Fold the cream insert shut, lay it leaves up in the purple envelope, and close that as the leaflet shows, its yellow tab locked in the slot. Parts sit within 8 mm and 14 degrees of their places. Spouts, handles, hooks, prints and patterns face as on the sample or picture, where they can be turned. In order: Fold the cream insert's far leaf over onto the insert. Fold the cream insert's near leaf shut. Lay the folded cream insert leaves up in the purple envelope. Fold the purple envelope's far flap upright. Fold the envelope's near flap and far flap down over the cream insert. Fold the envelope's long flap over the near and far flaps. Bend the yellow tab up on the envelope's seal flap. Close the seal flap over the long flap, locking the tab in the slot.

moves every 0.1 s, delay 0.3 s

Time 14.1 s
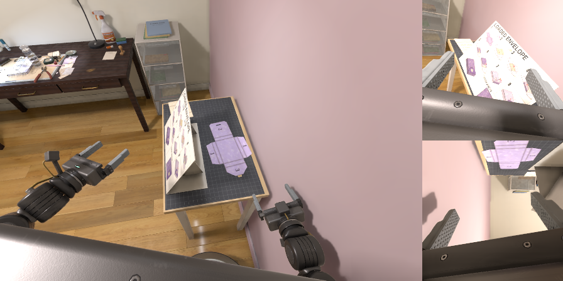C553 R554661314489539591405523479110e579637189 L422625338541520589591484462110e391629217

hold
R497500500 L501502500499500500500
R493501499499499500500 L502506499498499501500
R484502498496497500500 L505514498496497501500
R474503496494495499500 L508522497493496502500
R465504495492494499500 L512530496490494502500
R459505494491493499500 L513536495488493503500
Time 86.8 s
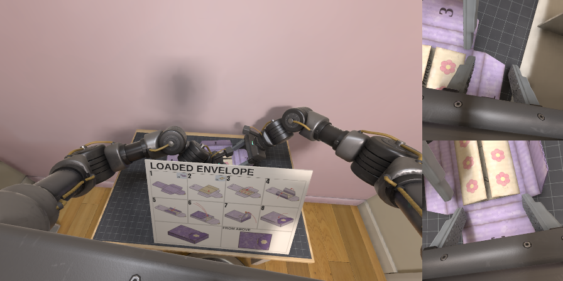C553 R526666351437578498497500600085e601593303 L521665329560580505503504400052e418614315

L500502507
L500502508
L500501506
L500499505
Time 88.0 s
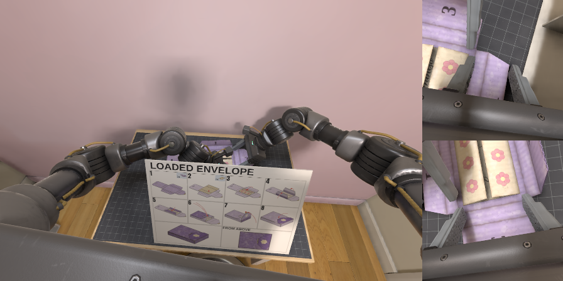C553 R526666352437578498497500600086e601593303 L521665330560580506504505400052e418614315

L500501507
L500500506
L500497505
L500494506
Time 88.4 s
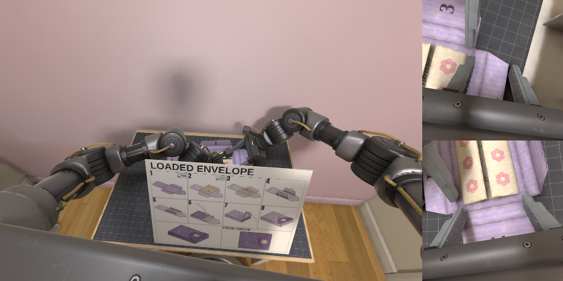C552 R527666352437578498497500600086e601593303 L521666330560580506503504400052e418614315

L500492506
L500491507
L500489508
L500488509
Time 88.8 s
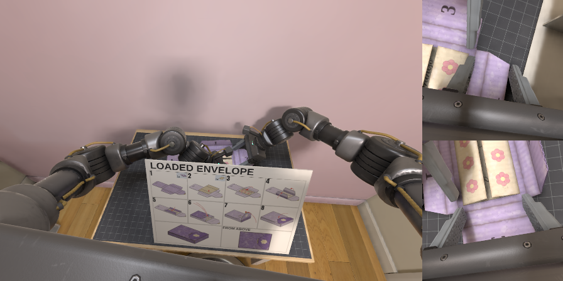C553 R527666352437578498497500600086e601593303 L521665330560580505503504400052e418614315

L500490510
L500492509
hold
hold
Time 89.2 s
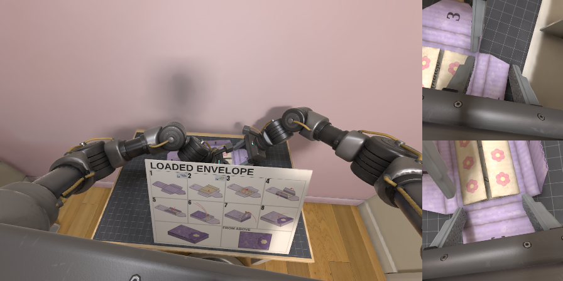C552 R527666352437578498497500600086e601593303 L521661332560580505503504400052e419611317

L500501504
hold
hold
L500498506
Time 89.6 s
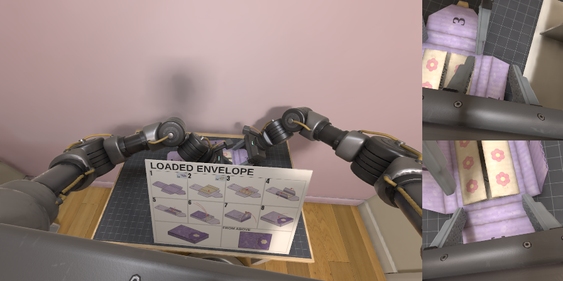C552 R527666352437578498497500600086e601593303 L521659333560580505503504400052e419610319

L500495508
L500492511
L500492513500500500511
L500494516502500500500
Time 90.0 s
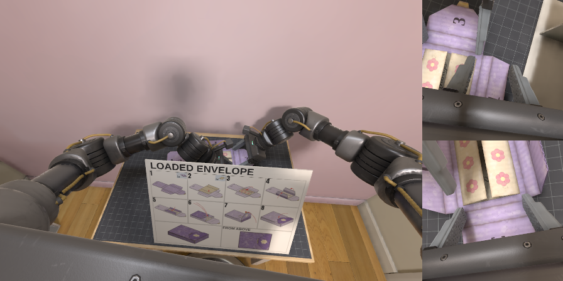C552 R527666352437578498497500600086e601593303 L521659333560580505503504400052e419610319

L500498518503500500522
L499500518504500501500
L499500518505500501511
L498499517507499500500
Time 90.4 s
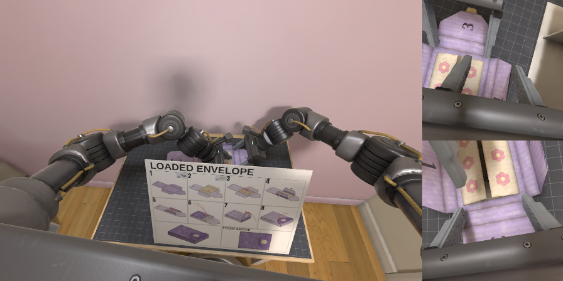C553 R526666352437578498497500600086e601593303 L521655337560580505503505400063e419607321

L497499516508499500509
L496499515507500500500
L497499515505500500505
L497501515503500500500
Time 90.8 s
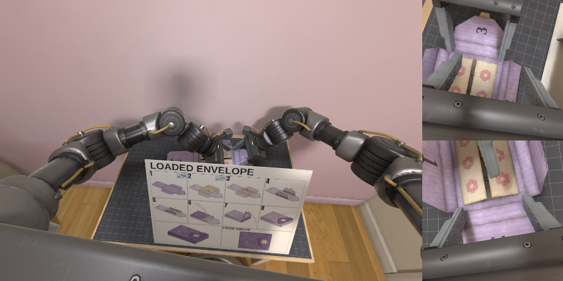C553 R526666352437578498497500600086e601593303 L520655343560579511503511401088e419606322

L497502514502500501504
L497503513502500501500
L497503512503500500503
L497503512503500500500
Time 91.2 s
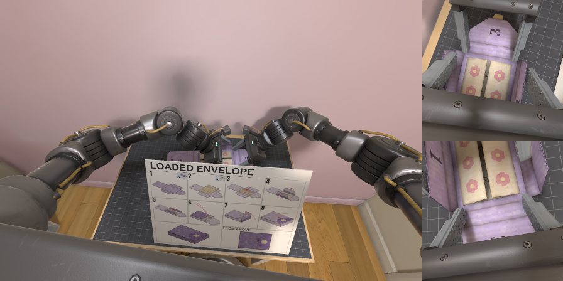C553 R527666352437578498497500600086e601593303 L519655349560578517503518402102e418605322

L496503511
L495504511
L494506509498500500497
L495507506493500500500
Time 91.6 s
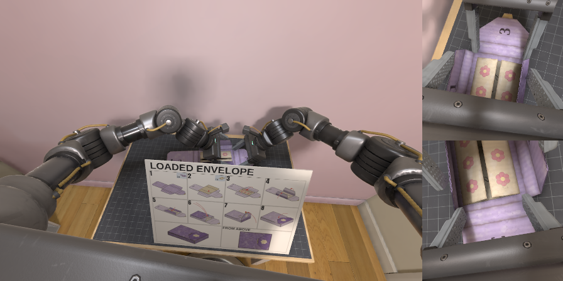C553 R526666352437578498497500600086e601593303 L518655353560578519503521402110e417605322

L494507504490500500494
L494506501492500500500
L494504498496500500489
L494503495
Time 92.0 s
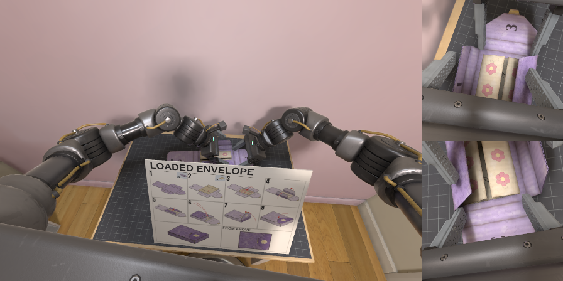C553 R526666352437578498497500600086e601593303 L516657356560578516503517402107e417604323

L495502494501500501490
L495502494
L495502494501500500492
L495503495
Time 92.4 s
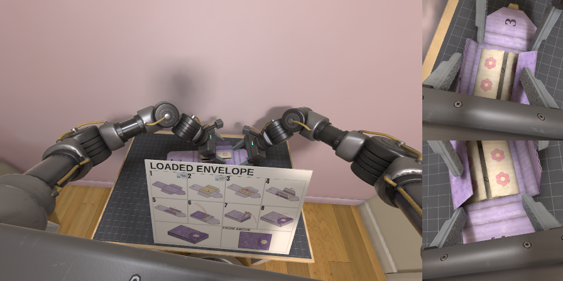C553 R526666352437578498497500600086e601593303 L514658356560579510504510401090e416603323

L495503496500500500492
L495504496498500501500
L495505497496500501495
L496507497494501500500
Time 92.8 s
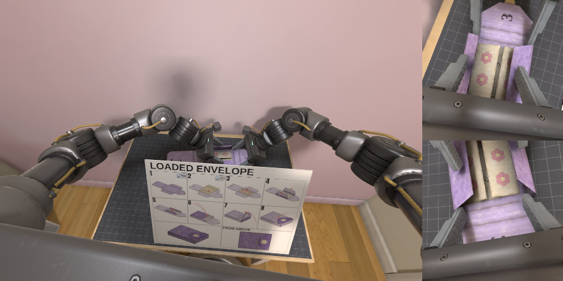C553 R526666352437578498497500600086e601593303 L512658353560579511504512401072e414604321

L496507498493500500500
L497507498493500500500
L498506499495500500500
hold
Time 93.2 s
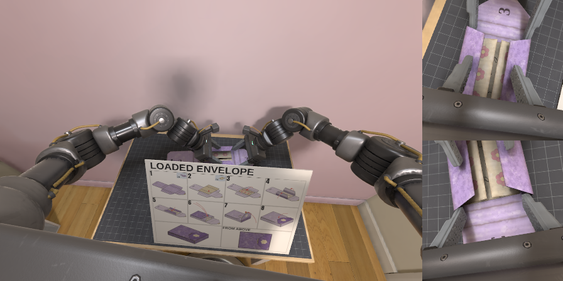C553 R526666352437578498497500600086e601593303 L510660352560580508504507400059e413604321

hold
L500502500499500501500
hold
hold
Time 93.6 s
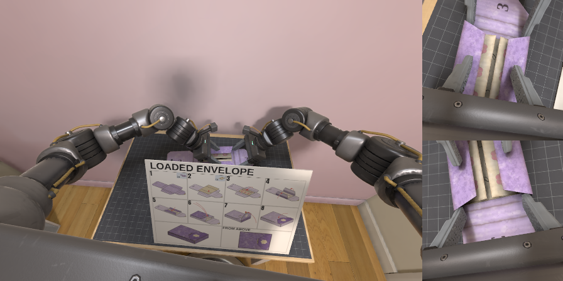C553 R526666352437578498497500600086e601593303 L510661351561579503504501400059e413604321

L500502500
R501507497
R501501497
R503494497
R507486498
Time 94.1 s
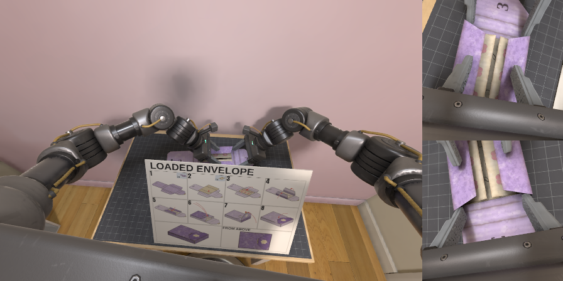C553 R526666352437578498497500600086e601593303 L510661351560580502504500400059e414604322

R503480501500500499507
R489481503
R479488503
R479496502
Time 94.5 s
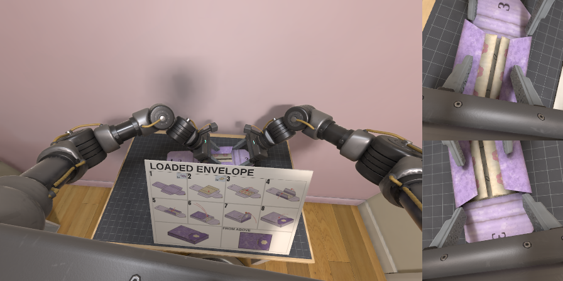C553 R528663351438579498497500600086e603592302 L509661351560580502503500400059e413604321

R486502501
R492506499
R497507499
R499507500
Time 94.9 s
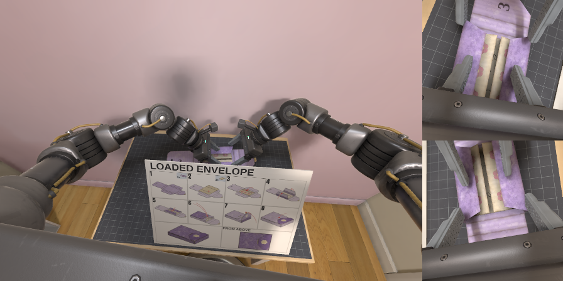C553 R521659352439579498497500600093e600590305 L510661351560580502504500400059e414604321

R500505500
R500504499
R500504498
R500505497
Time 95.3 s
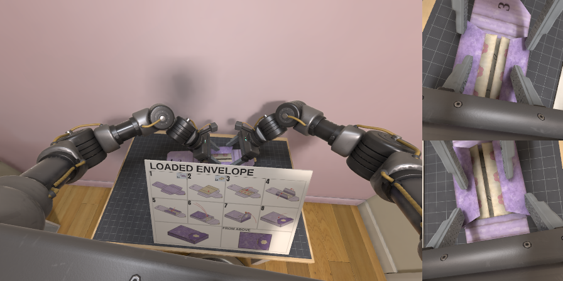C553 R520661351439579498497500600093e598591305 L509661351560580502504500400059e413604321

R500506497
R500507497
R500507497
hold
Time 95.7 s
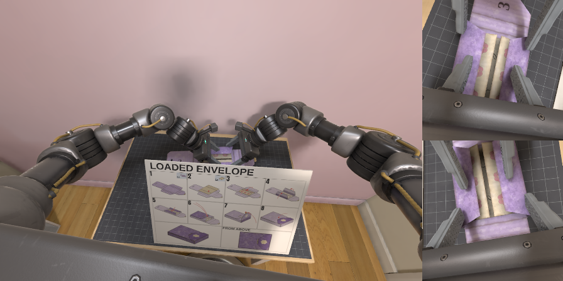C553 R520661351438579499497500600093e598591305 L509662351560580502503500400059e413604321

L500499501
L499496501
L492492500500500499500
L481488500500500497500
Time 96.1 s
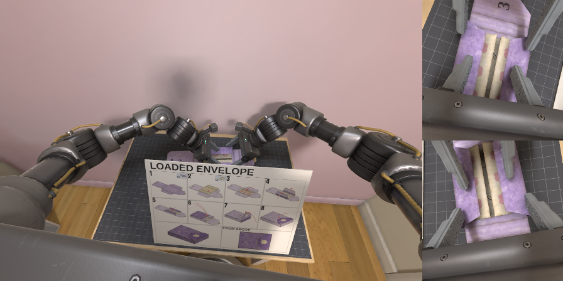C553 R520662351438579499497499600093e598591305 L509662351560580502504500400059e414604321

L467488499500500494500e464499486
L455490499500500491500e453500477
L447494498500500490497e447499471
L445497499501500490500
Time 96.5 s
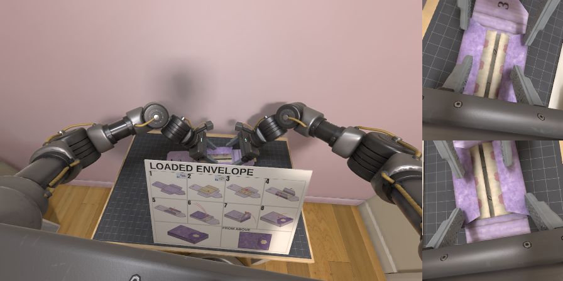C553 R520662351438578499497499600093e598592305 L505658351562579502504500400059e409603321

L445501498501500490500
L446504499500500490500
L447507499500500489500
L448510499500500489500
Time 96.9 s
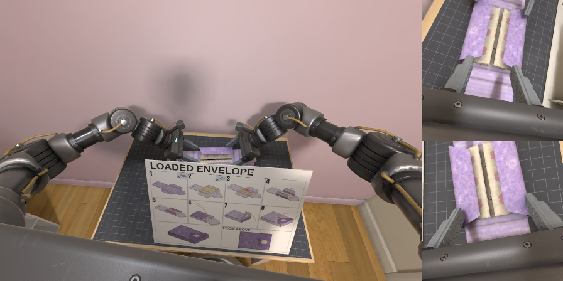C553 R520662351438579499497499600093e599592305 L484656350571570503504500400056e390603311

L453512498500500489500
L463513499501500490500
L477512500501500491500
L488510500500500493500
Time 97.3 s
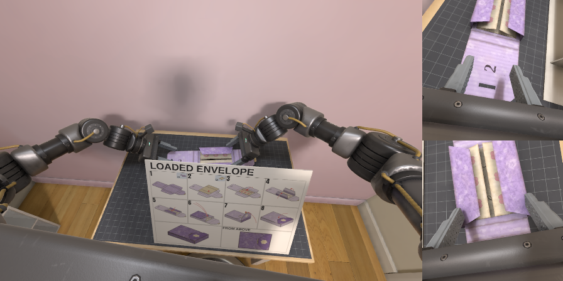C553 R520662351438579499497499600093e599592305 L463659350581559503504500400056e375600299

L497506500
hold
L500501501500500500500
L500501501
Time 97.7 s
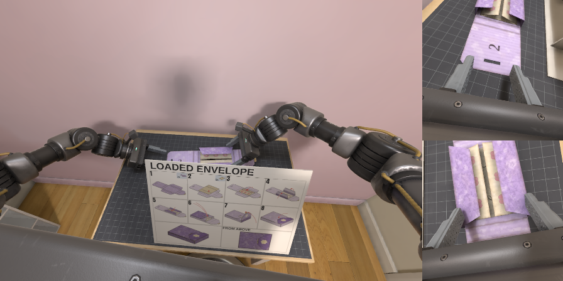C553 R520662351438579499497499600093e599592305 L455663349587549503504500400056e371600294

hold
hold
L501505501500501500500
L502509501500502500500
L502510501
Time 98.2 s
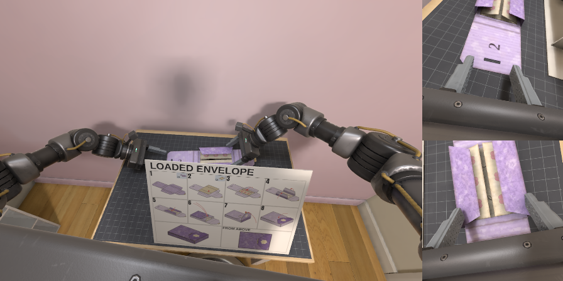C553 R520662351438579499497499600093e599592305 L455663349587549503504500400056e372600294

L502508501
L503504501
L505502501
L506502501
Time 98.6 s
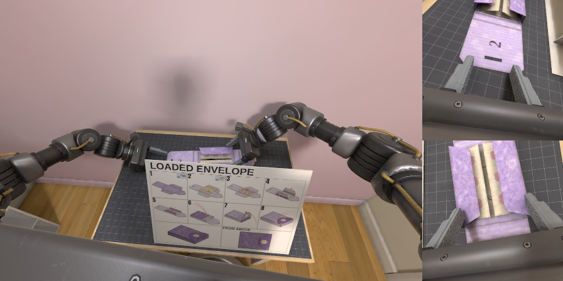C553 R520662351438579499497499600093e599592305 L455666349587549502502500400056e373601296

L507502501
L505501500
hold
L504499500
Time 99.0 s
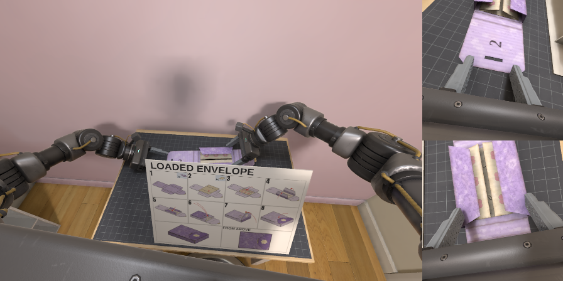C552 R520662351438579499497499600093e599592305 L456666350587549502502500400056e374602296

L504498500
L504495500
L505492500
L505489501
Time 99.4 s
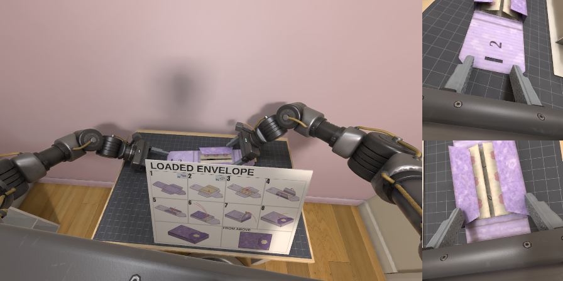C553 R520662351438579499497499600093e599592305 L457666350587549502502500400056e374602296

L506488501500500500500
L506487501500500501500
L507487501
L508486501500501502500
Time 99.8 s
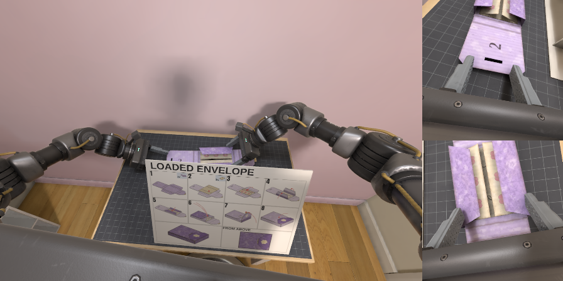C553 R520662351438579499497499600093e599592305 L457663350587549502502500400056e373601296

L509485501500500503500
L511484501500500504500
L512485501500500505500
L514484501500501507500
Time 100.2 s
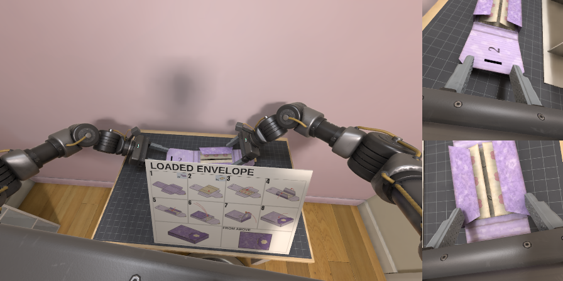C553 R520662351438579499497499600093e599592305 L458658350586551502502500400056e372599296

L514486501500501507500
L514488501500501507500
L512492501500500506500
L505498500
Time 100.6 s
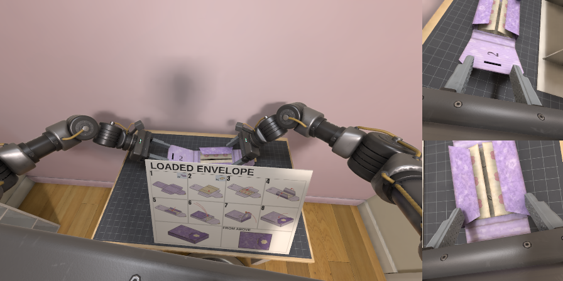C553 R520662351438579499497499600093e599592305 L461652350582558502502500400056e371595298

L495506500500500500500
L485516500500500497500
L478523500500500496500
L476528500500500496500
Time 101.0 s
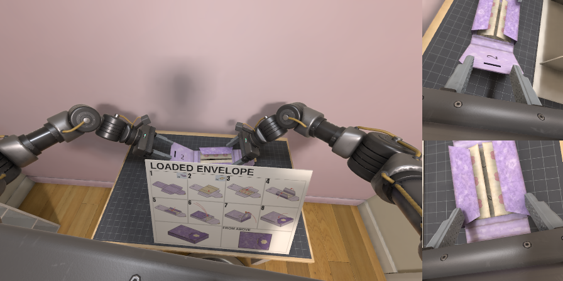C553 R520662351438579499497499600093e599592305 L464648350577564502502500400056e372593301

L480530500500500496500
L487528500500500496500
L494523501500500497500
L498516501
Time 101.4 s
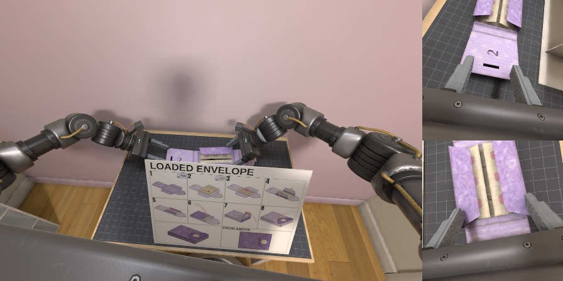C553 R520662351438579499497499600093e599592305 L457656350579561502502500400056e370595298

L500509501
L500504501
hold
hold
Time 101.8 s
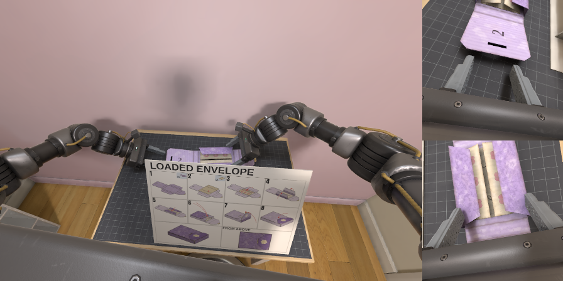C553 R520662351438579499497499600093e599592305 L453664350582557501502500400056e372598296

hold
L502500500
L505500500
L510498501
L513496501
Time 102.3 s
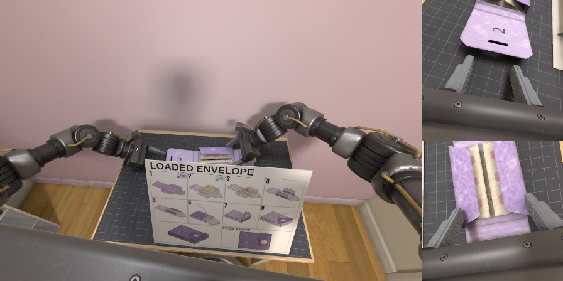C553 R520662351438579499497499600093e599592305 L453666350582558501502500400056e372599297

L513490501
L511485501
L510482501
L510482501
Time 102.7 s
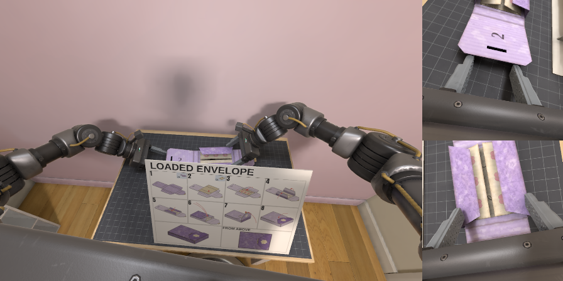C553 R520662351438579499497499600093e599592305 L456665350582558502502500400056e373599297

L511481501500500499500
L513481501
L517485501500500500500
L520489502500500501500
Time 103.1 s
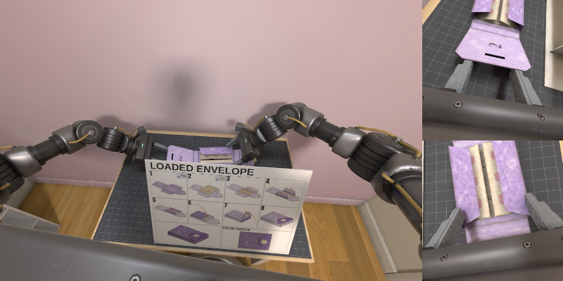C553 R520662351438579499497499600093e599592305 L460659349582558502502500400056e372598298

L524494502500500503500
L526498501500500505500
L528501501500500506500
L528502502500500506500e521508515
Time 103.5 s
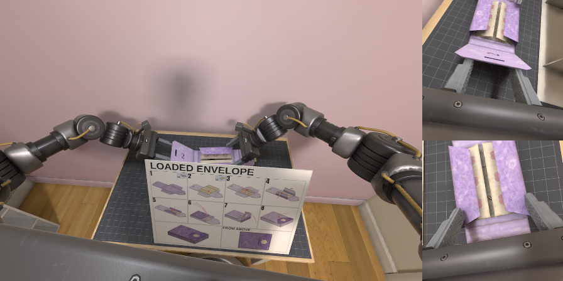C553 R520662351438579499497499600093e599592305 L467652350582558502502500400056e374597300

L528504502500500507500e524508516
L527506502500500508500
L527505501499500509500
L528503501499500509500
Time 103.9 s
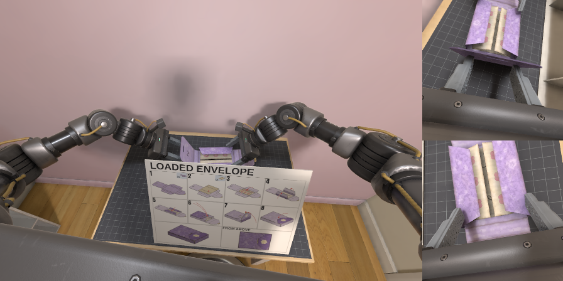C553 R520662351438579499497499600093e599592305 L477652350577564502502500400056e380600305

L528502502500500507500
L526504502500500506500
L523508501500500506500
L520510501500500507500
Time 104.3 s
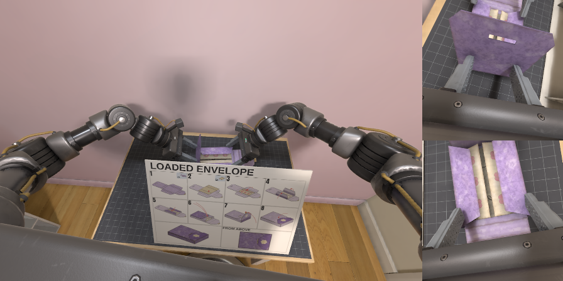C553 R520662351438579499497499600093e599592305 L487654350571571502502500400056e391601312

L515513501
L510513501
L504514501
L501511501
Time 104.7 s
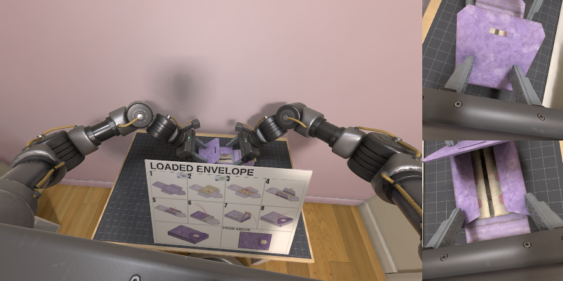C553 R520662351438578499497499600093e599592305 L498656350563578502502500400056e401602318

L499509501
L499506501
L499506501
hold
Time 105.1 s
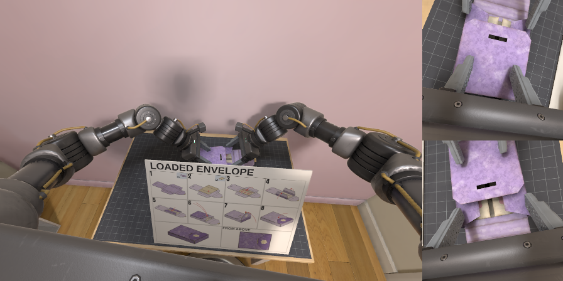C553 R520662351438578499497499600093e599592305 L500661350562579502502501400056e405604318

hold
R500501498
R500495498499499499497e501501499
R501494499e502500499
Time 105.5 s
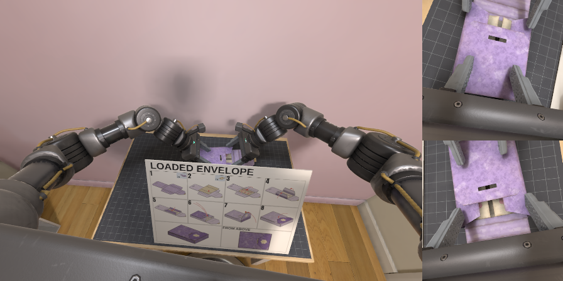C552 R520662352438579499497499600093e598592305 L500661351562578502502500400056e405604318

R501494501500500500484
R502496501
R503497501500500501481
R504498501 L499505500500500501500
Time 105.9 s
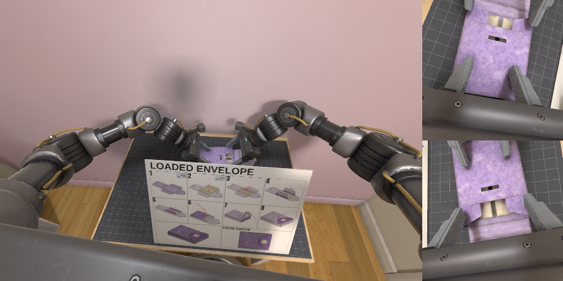C553 R520660351439579498497500600090e599592305 L500661350563578501502500400056e405604318

R504499501499500502479
R505499501499500503500
R506499501500500504479
R507499501500500503500
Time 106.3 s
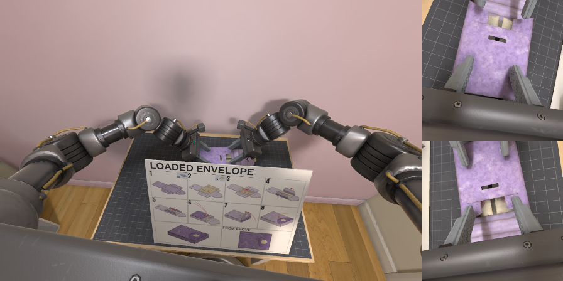C553 R521658351438578498497500600050e600591304 L500661350563578501502500400056e404604318

R508499501500500503482
R508499501500500503500
R510500501500500504493
R521500501499500507500
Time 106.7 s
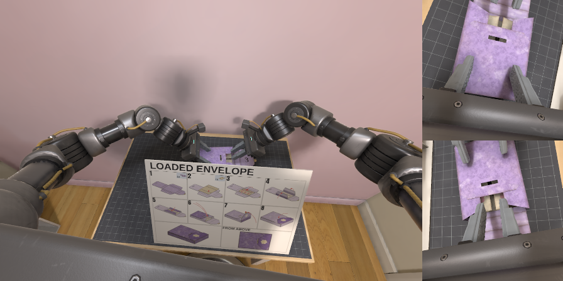C553 R524658351435576498497500600014e603591303 L500661350562578501502500400056e404604318

R535501502499501511500
R546504502499501514500
R547508502500501515500
R540511502500500514500
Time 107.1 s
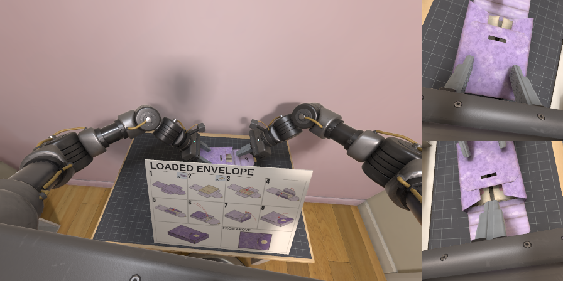C553 R530657351429571498497500600000e607592301 L500661350563578501502500400056e405604318

R529512502499500512500
R517510501499500510500e496499503
R508507501500500507500
hold
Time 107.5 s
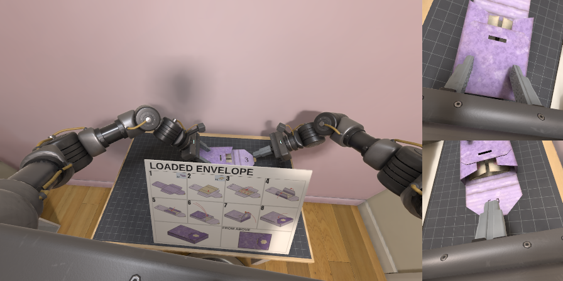C553 R547660351417555498498500600000e614593296 L500661350562578501502500400056e404604318

hold
hold
hold
hold
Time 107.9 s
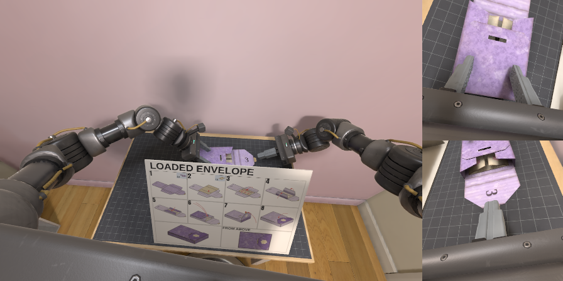C553 R550663351412548498498500600000e612593297 L500661350563578501502500400056e404604318

R500501501
hold
R499501501
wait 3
R499505501
R498509501
R498511500
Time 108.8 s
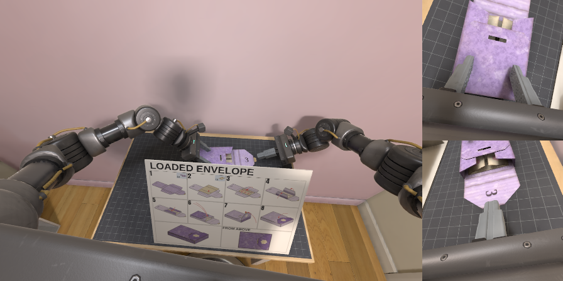C553 R550663351413549498498500600000e612593297 L500661350563578501502500400056e404604318

R498508500e497501501
R497505501e500499500
R495502501e502498500
R494502501e501500500
